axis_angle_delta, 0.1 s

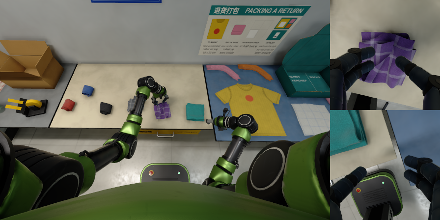R 402 -311 890, 28 0 -96, -26 -96 -7, 55, tips 0 -36 145, 12 36 147, -12 36 147. L 582 34 869, -1 0 -100, 25 -97 0, 30, tips 0 24 146, 12 -23 146, -12 -23 146. Base. Head 0 62. Camera 97 -1 1665, 47 0 -88, 0 -100 0

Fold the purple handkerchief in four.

right position: 0.0 0.0 0.0; gripper: 5.5; thumb: 0.0 0.0 0.0; index: 0.0 0.0 0.0; middle: 0.0 0.0 0.0
left position: -0.6 0.0 -0.2; rotation: 0.23 -0.45 -0.86 0.1; gripper: 4.1; thumb: 0.0 0.6 0.0; index: 0.0 -0.6 0.0; middle: 0.0 -0.6 0.0
base: 0.0 0.0 0.0
head: 0.2 0.0
